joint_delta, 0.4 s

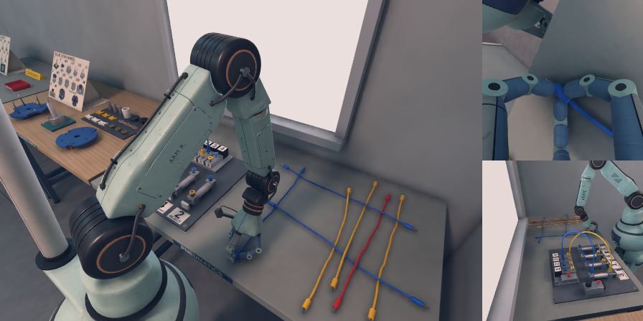R joints 16 37 126 -9 43 -7, 226 -104 5, -52 1 -85, 85 -1 -53, 15, tips 0 -20 132, 11 4 132, -14 5 132. Torso joints 303. Base. Camera -120 -369 693, 65 46 -60, 57 -82 -1

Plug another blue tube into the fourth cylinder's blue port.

R503457509505537490485t500504498i494499496m508499496 B500500500
